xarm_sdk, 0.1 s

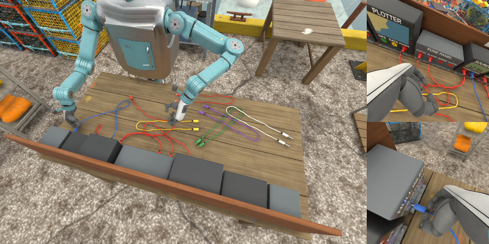R 596 -222 857, 39 50 -77, -6 -83 -56, 4, tips 18 33 106, 18 61 108, 6 43 74. L 453 280 981, -1 -83 -56, -74 -37 56, 14, tips 17 -26 106, 17 -68 108, 7 -43 74. Base. Camera 864 506 1672, -49 -16 -86, -27 96 -3
right.set_servo_cartesian([595.9, -222.0, 856.6, -144.2, -17.1, -15.8])
right.set_gripper_position(38)
right.move_thumb(17.5, 33.1, 106.3)
right.move_index(17.9, 61.5, 107.6)
right.move_middle(6.0, 43.4, 73.9)
left.set_servo_cartesian([453.0, 280.2, 981.0, 135.1, -37.4, -32.1])
left.set_gripper_position(128)
left.move_thumb(16.8, -26.3, 106.1)
left.move_index(17.1, -68.1, 107.7)
left.move_middle(6.6, -43.3, 74.1)
base.move(0.0, 0.0, 0.0)

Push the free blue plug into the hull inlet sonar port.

right.set_gripper_position(12)
right.move_thumb(17.5, 33.9, 106.2)
right.move_index(18.9, 56.5, 107.6)
right.move_middle(5.7, 43.4, 73.7)
left.set_servo_cartesian([452.8, 280.2, 981.2, 135.1, -37.4, -32.1])
left.move_thumb(16.7, -26.5, 106.1)
left.move_index(16.9, -68.0, 107.7)
left.move_middle(6.6, -43.3, 74.2)
